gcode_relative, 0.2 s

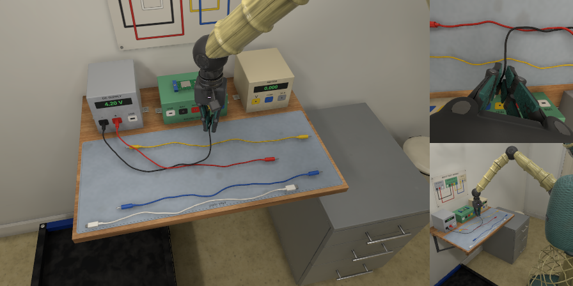R 769 -411 82, -1 0 -100, 81 59 0, 10. Camera 289 66 755, 46 -48 -75, -71 -70 1

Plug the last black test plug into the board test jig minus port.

G91 G1 X24.3 Y30.7 Z-7.9 A-0.3 B0.1 C12.5 S0.1
